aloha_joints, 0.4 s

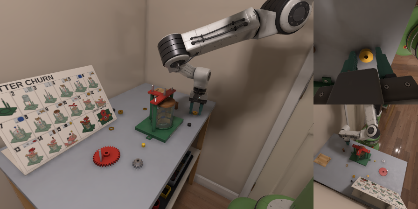R joints -41 72 128 118 -54 -68 -19, 574 -91 19, 0 0 -100, -95 -32 0, 42. Torso joints 580. Base. Camera 359 724 472, 45 -76 -46, -84 -53 6
[-0.713, 1.264, 2.234, 2.066, -0.940, -1.192, -0.339, 0.45, 0.580, 0.000, 0.000, 0.000]

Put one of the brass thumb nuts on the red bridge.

[-0.712, 1.262, 2.234, 2.065, -0.939, -1.193, -0.340, 0.00, 0.580, 0.000, 0.000, 0.000]
